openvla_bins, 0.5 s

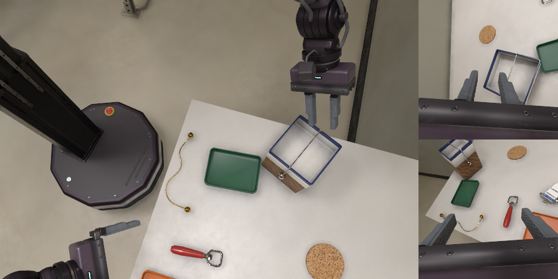R -143 230 630, 73 -9 67, 18 98 -7, 110. L 238 -39 657, 20 84 50, -78 -17 60, 34. Camera 894, 0 -31 -95

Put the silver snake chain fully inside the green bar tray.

128 138 159 128 128 128 255 128 138 159 128 128 128 79
